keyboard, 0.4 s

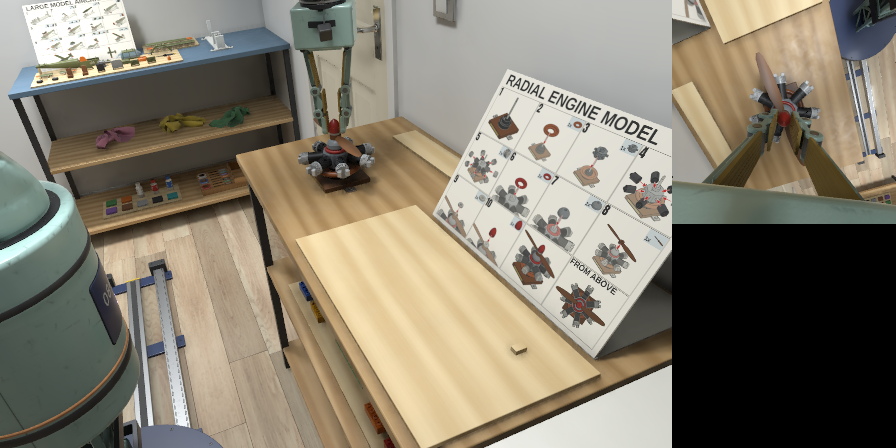R -41 412 1073, 0 100 0, -99 0 12, 25. Camera 1353, -5 53 84, 100 9 0

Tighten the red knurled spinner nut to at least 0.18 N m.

> e22 x3
